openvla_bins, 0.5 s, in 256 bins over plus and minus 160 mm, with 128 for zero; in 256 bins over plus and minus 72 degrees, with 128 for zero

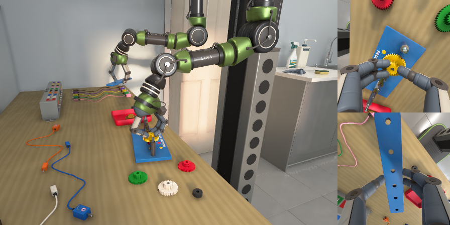R -268 -179 1175, 0 94 33, 96 10 -26, 33, tips 0 -26 145, 12 25 146, -12 25 146. L -61 80 712, 5 92 40, -80 27 -53, 13, tips 0 15 129, 12 -15 130, -12 -16 130. Base. Camera 374, 2 -94 -33

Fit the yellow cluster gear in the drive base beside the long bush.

128 128 128 128 128 128 37 128 128 128 128 128 128 128 128 128 127 148 135 128 128 128 0 128 128 128 128 128 128 128 128 128 128 128 128
